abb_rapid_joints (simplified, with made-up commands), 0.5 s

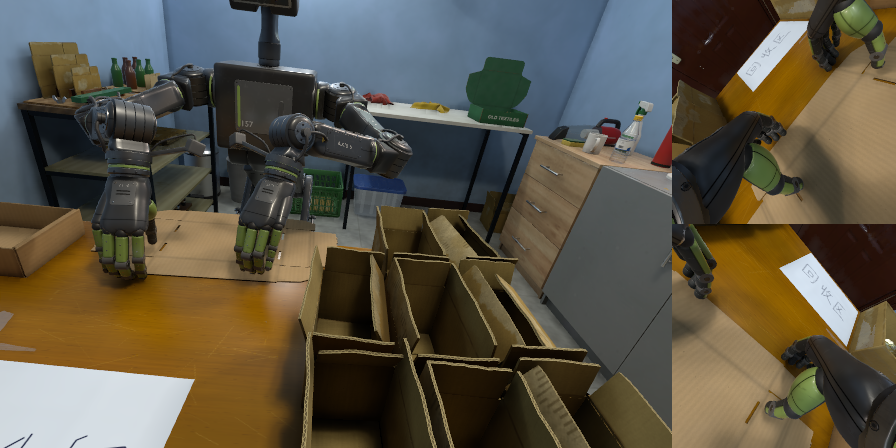R joints 78 20 -65 68 57 -82 33, 625 -106 24, -20 -4 -98, 97 16 -20, 70, tips 15 5 125, 21 89 126, 4 89 126, -12 89 122, -27 91 109. L joints 76 26 -66 83 57 -78 35, 596 86 33, -9 1 -100, -95 29 9, 70, tips 15 -4 125, 21 -90 125, 3 -90 126, -12 -90 122, -27 -91 108. Torso joints 234. Base. Camera 1134 191 384, -89 5 -46, 0 99 11
T_ROB_R: MoveAbsJ [77.5,19.9,-65.3,67.6,56.6,-82.4,32.5], v10, fine, tool0;
T_ROB_R: g_MoveTo 69.7;
T_ROB_R: Set_thumb [15.0,4.6,124.8];
T_ROB_R: Set_index [21.0,89.3,125.8];
T_ROB_R: Set_middle [3.9,89.3,125.9];
T_ROB_R: Set_ring [-12.4,89.5,121.8];
T_ROB_R: Set_little [-27.5,91.0,108.6];
T_ROB_L: MoveAbsJ [75.5,26.0,-66.2,83.3,56.6,-78.3,35.1], v10, fine, tool0;
T_ROB_L: g_MoveTo 70.4;
T_ROB_L: Set_thumb [15.1,-4.5,124.7];
T_ROB_L: Set_index [20.9,-89.7,125.5];
T_ROB_L: Set_middle [3.2,-90.0,126.0];
T_ROB_L: Set_ring [-12.4,-90.2,121.6];
T_ROB_L: Set_little [-27.4,-91.5,108.4];
Set_torso [233.7];
Set_base [0.0,0.0,0.0];

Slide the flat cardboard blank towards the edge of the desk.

T_ROB_R: MoveAbsJ [79.5,15.9,-65.2,59.2,58.3,-82.9,27.6], v80, fine, tool0;
T_ROB_R: g_MoveTo 40.0;
T_ROB_R: Set_thumb [15.1,17.1,124.7];
T_ROB_R: Set_index [20.9,74.5,125.7];
T_ROB_R: Set_middle [4.0,72.7,125.7];
T_ROB_R: Set_ring [-12.4,72.5,121.8];
T_ROB_R: Set_little [-27.3,74.5,109.4];
T_ROB_L: MoveAbsJ [68.3,36.7,-62.4,111.9,55.9,-71.8,35.4], v300, fine, tool0;
T_ROB_L: g_MoveTo 70.3;
T_ROB_L: Set_thumb [15.2,-4.4,124.7];
T_ROB_L: Set_index [20.9,-89.3,125.5];
T_ROB_L: Set_middle [4.4,-89.0,125.0];
T_ROB_L: Set_ring [-12.5,-90.6,121.6];
T_ROB_L: Set_little [-27.3,-91.8,108.4];
Set_base [-0.2,0.0,0.0];
